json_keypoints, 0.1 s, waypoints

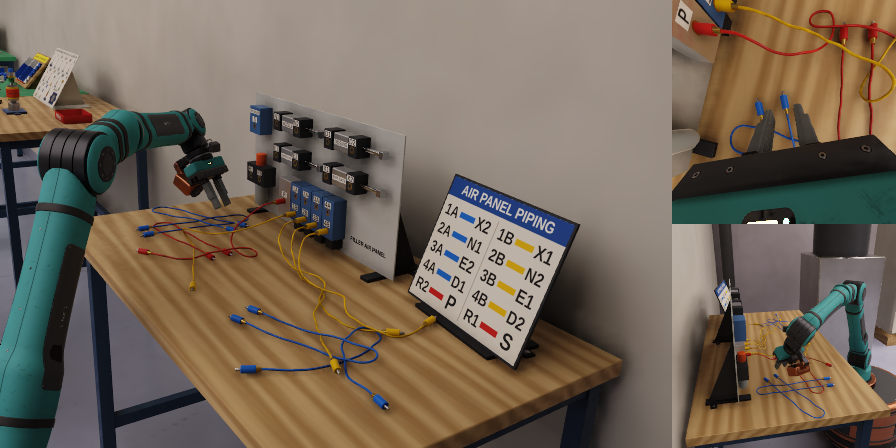R 587 636 77, 32 -44 -84, -82 -58 -1, 28. Base. Camera 193 -1059 617, 38 87 -32, 92 -38 5
{"arm": {"points": [548.7, 689.0, 176.9, 606.5, 649.3, 76.7, 567.6, 621.9, 76.4]}, "base": [0.0, 0.0, 0.000]}

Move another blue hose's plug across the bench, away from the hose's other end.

{"arm": {"points": [558.3, 677.8, 150.8, 616.0, 638.2, 50.5, 577.2, 610.8, 50.3]}, "base": [-0.3, 0.1, 0.000]}
